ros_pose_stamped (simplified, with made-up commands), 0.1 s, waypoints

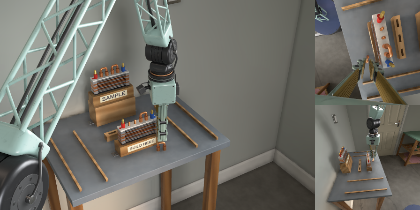R 490 -608 876, 0 0 -100, 93 -37 0, 15. Base. Camera -597 18 1795, 74 -41 -53, -49 -87 -1
pose: {position: {x: 0.4904, y: -0.6076, z: 0.8760}, orientation: {x: -0.827, y: -0.563, z: 0.000, w: 0.003}}
gripper: {position: 0.0153}
base: {forward: 0.0000, left: 0.0000, turn_left: 0.000}

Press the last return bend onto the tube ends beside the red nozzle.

pose: {position: {x: 0.4905, y: -0.6070, z: 0.8547}, orientation: {x: -0.826, y: -0.563, z: 0.000, w: 0.002}}
base: {forward: 0.0004, left: 0.0000, turn_left: 0.000}
